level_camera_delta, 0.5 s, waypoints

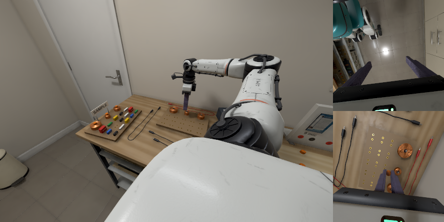R 123 390 606, 0 100 0, 26 0 96, 16. L -324 215 -298, 0 100 0, -43 0 -90, 128. Base. Head -64 35. Camera 1357, 0 57 82, 100 0 0

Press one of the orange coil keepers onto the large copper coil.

R439509569501513500484 L500500500 B500500500 E500500
